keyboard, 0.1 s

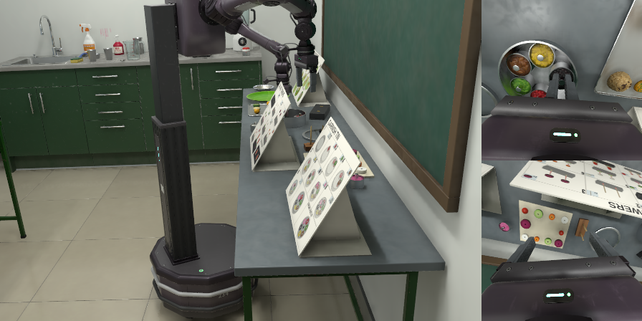R 235 380 1788, 2 100 0, -30 1 95, 110. L 193 609 2367, 0 100 0, -6 0 100, 12. Base. Camera 684, -2 35 94, 100 4 0

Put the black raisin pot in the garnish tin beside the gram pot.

L> a2 f6 w1 x5
